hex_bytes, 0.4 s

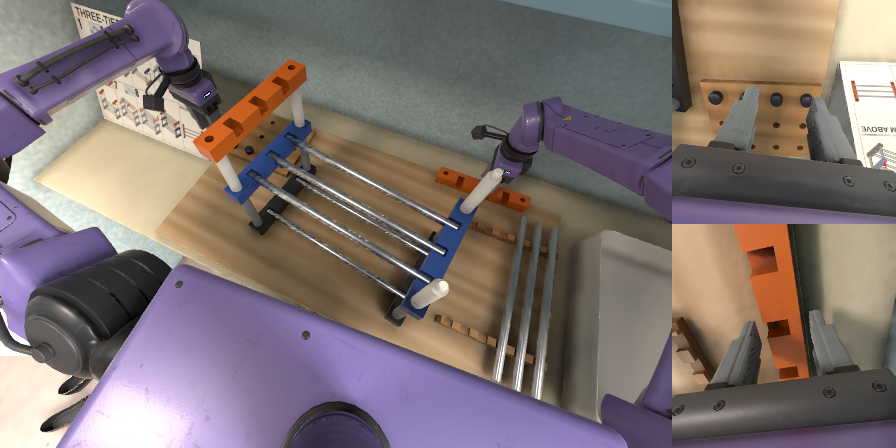R 398 582 405, 0 100 0, 42 0 91, 49. L -291 459 479, 0 100 0, -83 0 55, 49. Base. Head 20 64. Camera 633, 0 90 44, 100 0 0

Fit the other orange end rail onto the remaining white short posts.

7FD8028AE8008008007A88008008008008008007B7800800800800800
